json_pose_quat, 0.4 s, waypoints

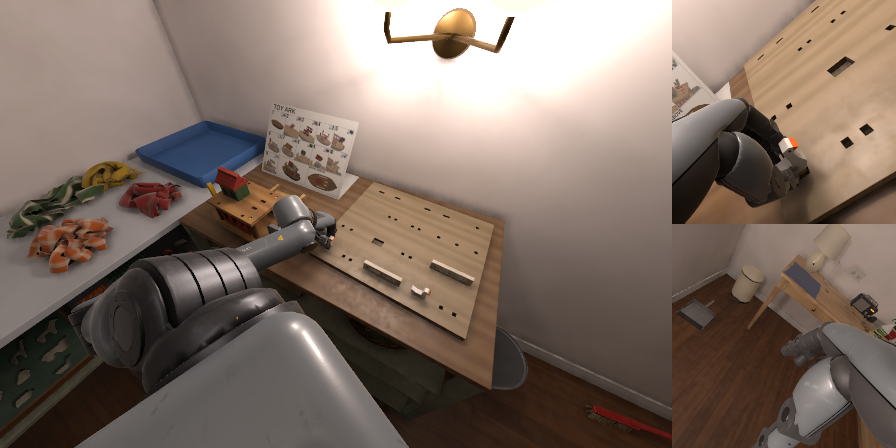R 422 -437 340, 0 0 -100, 36 -93 0, 96, tips 17 -13 122, 29 106 123, 6 107 125, -18 107 121. L 370 456 46, 1 0 -100, -95 -31 -1, 8, tips 17 -36 123, 25 -60 124, 6 -59 124, -13 -40 62. Base. Head 52 46. Camera 100 63 613, 43 55 -72, 78 -62 0
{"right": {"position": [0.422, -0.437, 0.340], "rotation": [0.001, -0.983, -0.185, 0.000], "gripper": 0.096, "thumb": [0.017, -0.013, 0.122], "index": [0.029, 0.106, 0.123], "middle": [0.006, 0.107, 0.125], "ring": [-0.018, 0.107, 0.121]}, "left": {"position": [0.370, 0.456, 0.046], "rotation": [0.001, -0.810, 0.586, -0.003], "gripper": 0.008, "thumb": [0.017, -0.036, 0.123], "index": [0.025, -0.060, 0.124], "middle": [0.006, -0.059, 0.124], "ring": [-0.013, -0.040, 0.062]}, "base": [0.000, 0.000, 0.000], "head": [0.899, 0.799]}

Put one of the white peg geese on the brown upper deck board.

{"right": {"position": [0.421, -0.437, 0.340]}, "left": {"position": [0.353, 0.478, 0.120], "rotation": [-0.003, -0.810, 0.586, -0.003], "gripper": 0.000, "thumb": [0.022, -0.068, 0.107], "index": [0.024, -0.043, 0.117], "middle": [0.006, -0.041, 0.116], "ring": [-0.013, -0.041, 0.057]}}
